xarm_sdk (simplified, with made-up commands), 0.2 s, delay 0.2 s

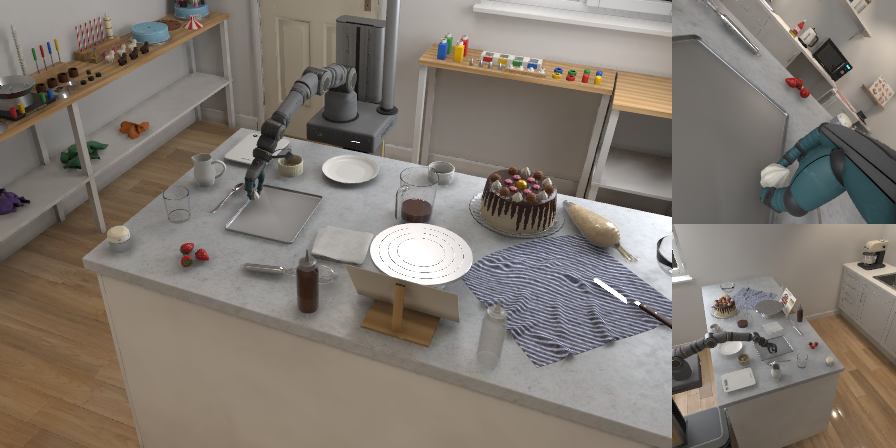R 740 -21 36, 9 -2 -100, 97 -20 9, 14, tips 13 21 104, 13 57 105, 6 37 55. Base. Camera 2300 905 1162, -76 -31 -57, -39 92 1
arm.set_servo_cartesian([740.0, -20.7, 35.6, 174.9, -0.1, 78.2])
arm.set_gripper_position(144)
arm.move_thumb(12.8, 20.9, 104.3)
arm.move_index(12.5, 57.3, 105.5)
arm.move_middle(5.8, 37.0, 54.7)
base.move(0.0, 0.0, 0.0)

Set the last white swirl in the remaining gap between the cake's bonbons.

arm.set_servo_cartesian([707.5, 13.8, 129.6, 175.5, 0.1, 84.4])
arm.set_gripper_position(0)
arm.move_thumb(12.7, 28.0, 102.9)
arm.move_index(13.5, 49.3, 103.8)
arm.move_middle(5.8, 37.0, 54.4)
base.move(0.0, -0.2, 0.0)
